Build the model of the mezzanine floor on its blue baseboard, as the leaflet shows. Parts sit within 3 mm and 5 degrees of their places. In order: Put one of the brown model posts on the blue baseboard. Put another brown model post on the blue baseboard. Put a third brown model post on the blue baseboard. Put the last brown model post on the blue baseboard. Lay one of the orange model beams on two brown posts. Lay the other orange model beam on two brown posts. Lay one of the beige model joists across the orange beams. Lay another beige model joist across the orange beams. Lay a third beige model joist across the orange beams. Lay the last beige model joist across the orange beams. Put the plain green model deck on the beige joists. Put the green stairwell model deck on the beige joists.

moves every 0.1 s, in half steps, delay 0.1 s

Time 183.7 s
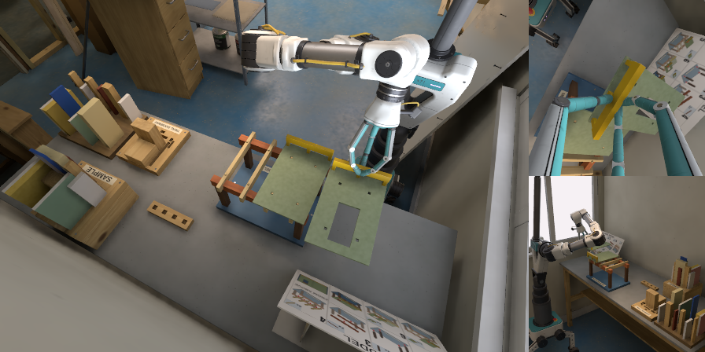C559 R554662350486593465464462415005t500486697i503505699m497505699e492619422

R368496563501504503500
R370498564502504501500
R368498563502504501500
R368498563500504500500
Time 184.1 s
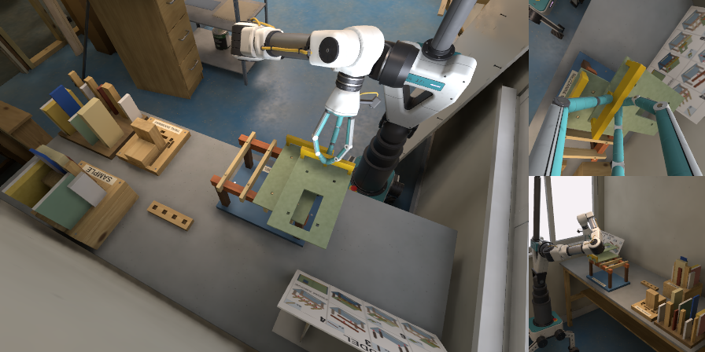C559 R532662360486593465463463415005t500486697i503505699m497505699e485627444

R370496564500504500500
R371496566499504502500e497546631
R370496568501504503500e504542625
R371498571501504503500e511540621
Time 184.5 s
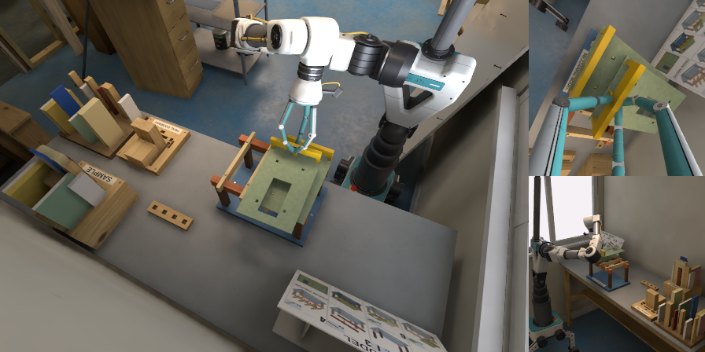C559 R513662369486593466461463416005t500486697i503505699m497505699e483633459

R373496572502504501500e516536613
R380496575
R393496576500504500500
R423496577
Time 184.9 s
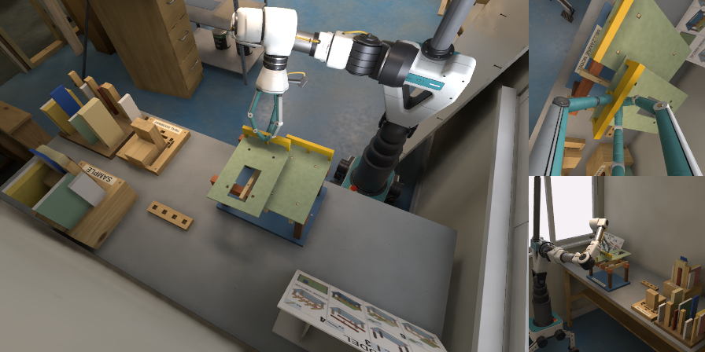C559 R491662382485593467460464416005t500486697i503505699m497505699e486640481

R460500574
R501506564
R533518553501502503500
R540530534
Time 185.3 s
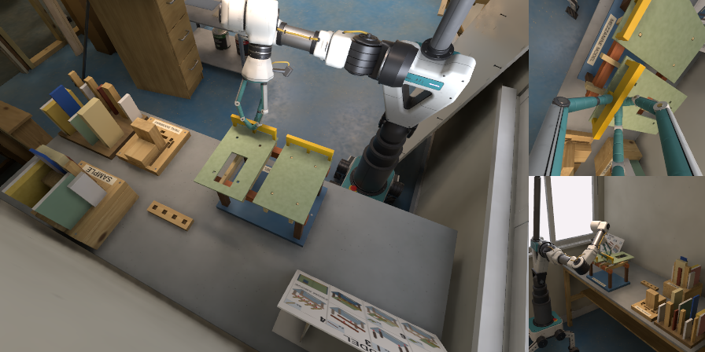C559 R487664393485593467459464416005t500486697i503505699m497505699e489643491

R533536519
R518528508
R509516504
R505504502
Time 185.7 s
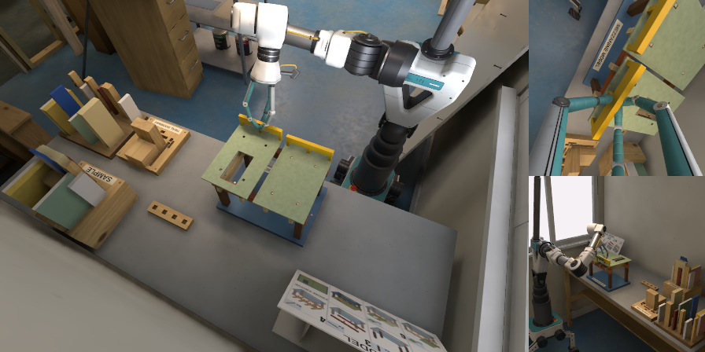C559 R491669396484593468459464417005t500486697i503505699m497505699e491645494

hold
hold
hold
hold
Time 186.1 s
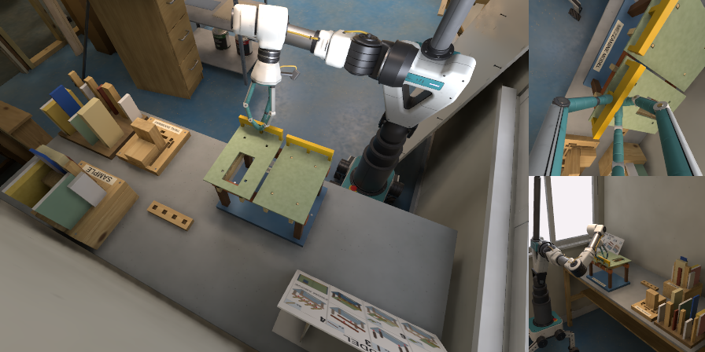C559 R491669396484593468458464416005t500486697i503505699m497505699e491645495

hold
hold
R504494502
hold
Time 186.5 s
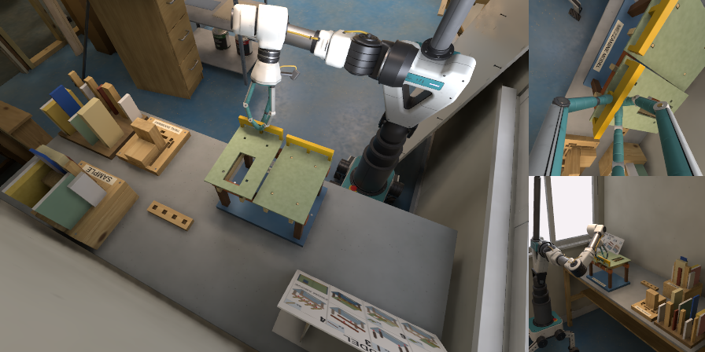C559 R491669396484593468458464416005t500486697i503505699m497505699e491645495

hold
R504496500
hold
hold
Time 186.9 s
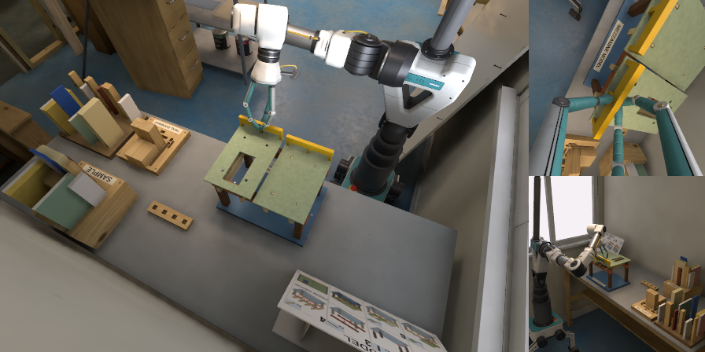C559 R491669396484593468458464416005t500486697i503505699m497505699e491645495

R506500501
R508502502497502501500
R509504500
R509506500
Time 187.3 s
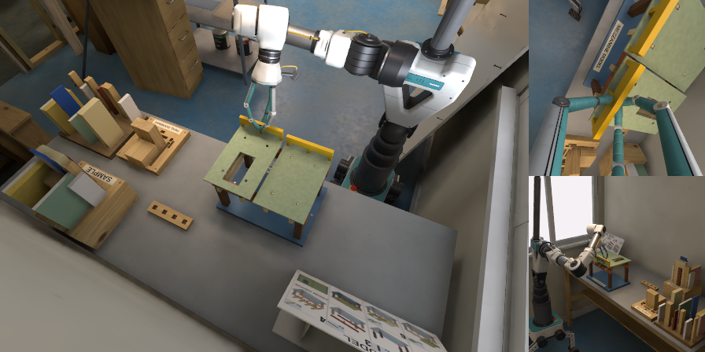C559 R491670396484593467458464417005t500486697i503505699m497505699e491645495

R511506501498502504500
R511506501
R509506500
R506506501
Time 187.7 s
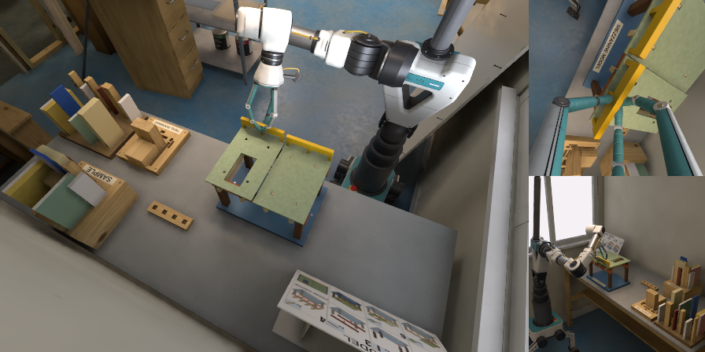C559 R492671396482593467458463417005t500486697i503505699m497505699e491646496

R504508500
R504508502
R504508500
R504506500
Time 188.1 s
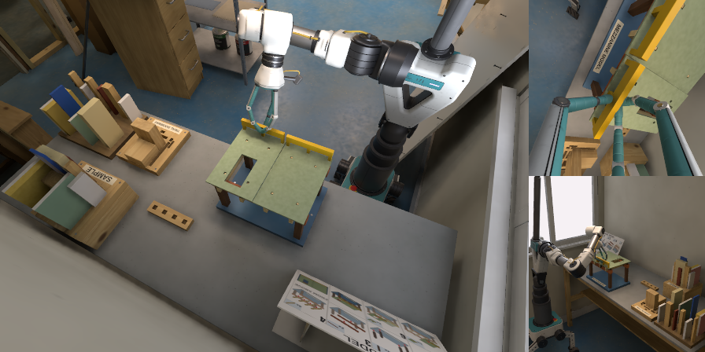C559 R492673396482593467458463417005t500486697i503505699m497505699e492646496

hold
R502500501
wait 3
Rt500532486i461474473m538474473
Rt500516494i482486488m518486488
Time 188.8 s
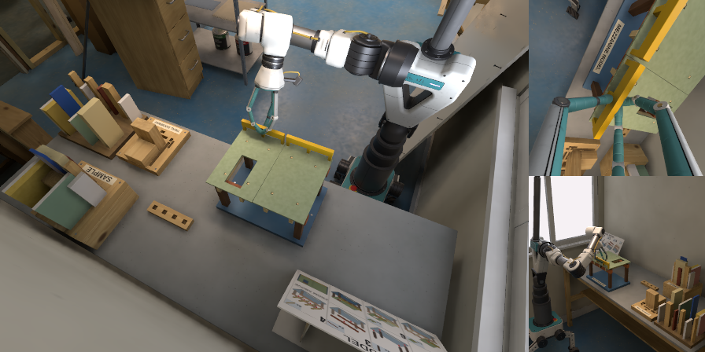C559 R492674396482593467458463417005t500486697i503505699m497505699e492646497

Rt500498501i507501499m493501499
Rt500491502i517506501m483506501
Rt500490502
R504498500i512504501m488504501
Rt500499500i503502500m496502500
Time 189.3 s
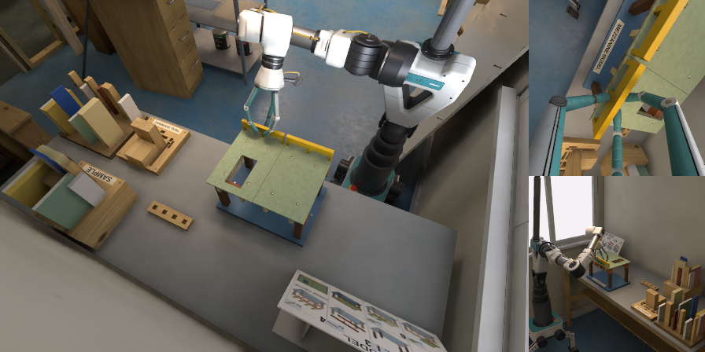C559 R492674396482593467458463417032t500476699i519511699m481511699e492646497

Rm499500500
Ri499500500m501500500
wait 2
R505482502
R505466504
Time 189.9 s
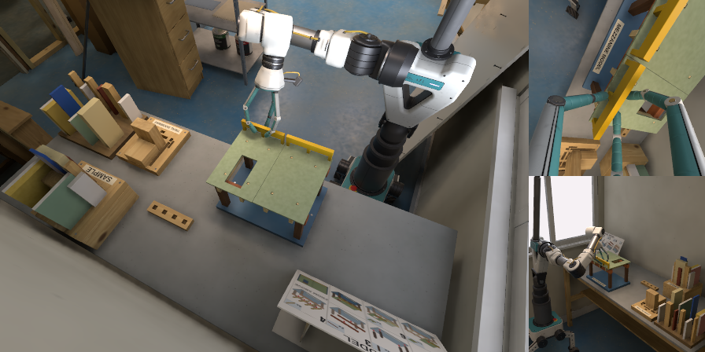C559 R492674395482593467458462417035t500476699i520512699m480512699e492646497

R507446508
R508432510
R514416522
R518406532
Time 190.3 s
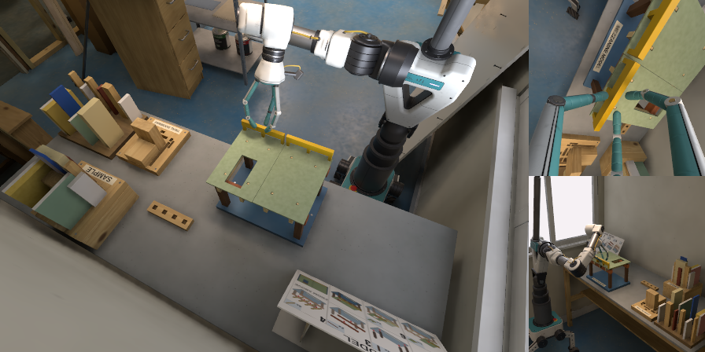C559 R493666397482593467458462418035t500476699i520512699m480512699e491644494

R523402541
R524406544
R521426536
R516446527e502486496
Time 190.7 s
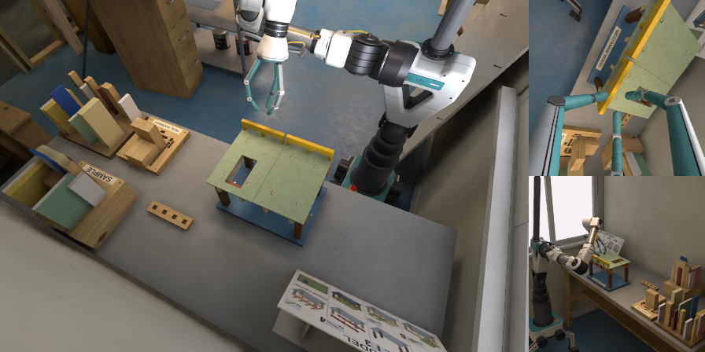C559 R495653402482593467458462418035t500476699i520512699m480512699e490642491

R511464518e507486508
Re508490512
R506488505500502500500
hold
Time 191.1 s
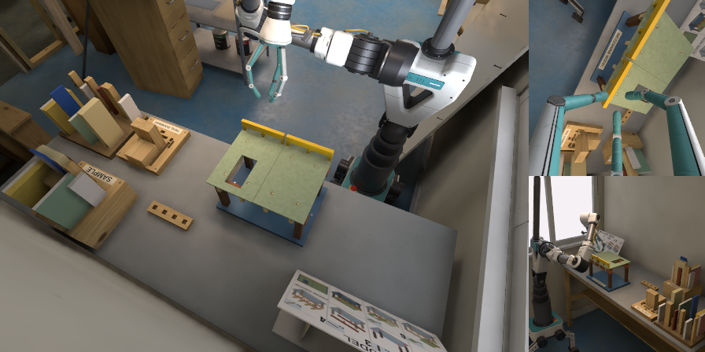C559 R497646406482593467458462418035t500476699i520512699m480512699e490638491

hold
R504496502
hold
hold
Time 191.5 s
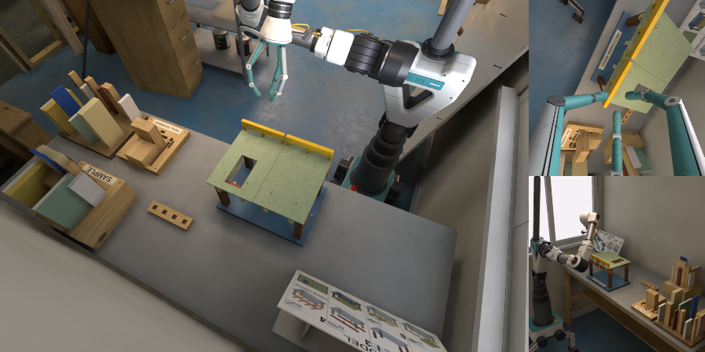C559 R497646406482593467457462418035t500476699i520512699m480512699e490638491

hold
hold
hold
hold
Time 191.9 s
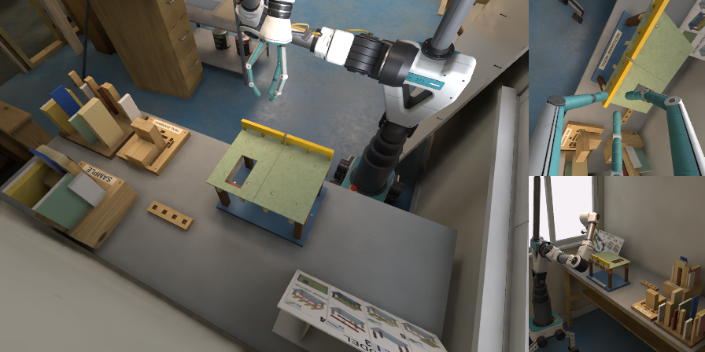C559 R497646406482593467457462418035t500476699i520512699m480512699e490638491

hold
hold
hold
hold
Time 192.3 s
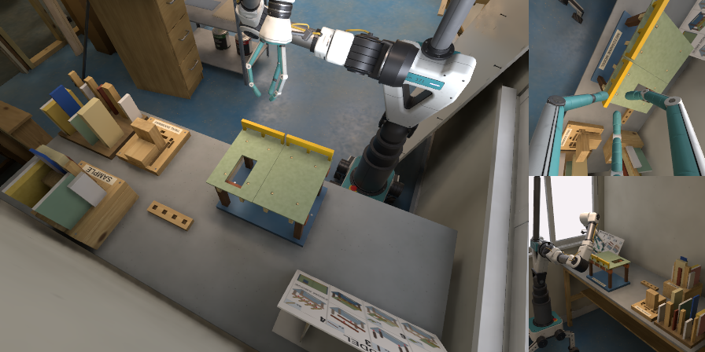C559 R497646406482593467457462418035t500476699i520512699m480512699e490638491

done
